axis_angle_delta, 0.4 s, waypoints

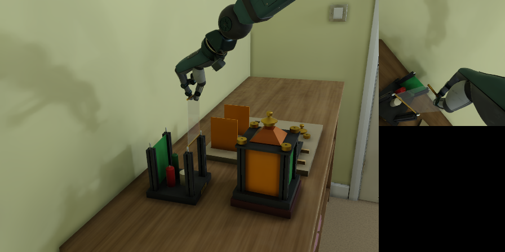R 383 -583 1072, -11 -25 -96, 71 -70 10, 0, tips 15 37 124, 17 51 125, 6 45 63. Base. Camera 664 258 1353, -28 -88 -38, -94 33 -6

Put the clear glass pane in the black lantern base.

position: 0.0 0.0 -0.6; rotation: -0.79 -0.61 0.10 0.1; thumb: 0.2 0.8 -0.2; index: 0.2 -0.9 -0.3; middle: 0.0 0.0 -0.1
